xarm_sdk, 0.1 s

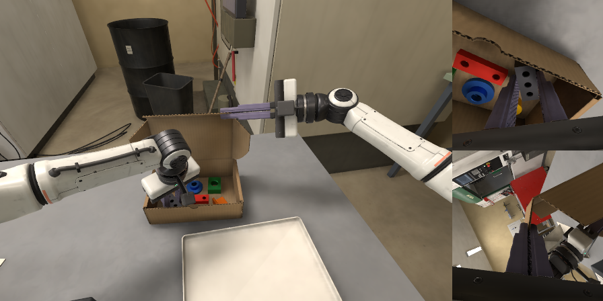R 613 -96 264, 31 94 -15, -56 5 -83, 2. L 556 71 21, 25 15 -96, -50 86 0, 28. Base. Head -10 40. Camera 153 -15 535, 76 -13 -64, -17 -98 0
right.set_servo_cartesian([613.0, -95.7, 263.6, -100.5, 32.7, -23.7])
right.set_gripper_position(14)
left.set_servo_cartesian([556.5, 70.9, 20.9, -179.9, 17.1, -149.7])
left.set_gripper_position(184)
base.move(0.0, 0.0, 0.0)
head.move(-10.0, 39.9)

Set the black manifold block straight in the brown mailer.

right.set_servo_cartesian([611.7, -94.4, 261.7, -101.1, 32.7, -23.1])
right.set_gripper_position(259)
left.set_servo_cartesian([556.5, 70.9, 19.9, -179.9, 17.0, -149.7])
left.set_gripper_position(284)
head.move(-9.9, 39.8)
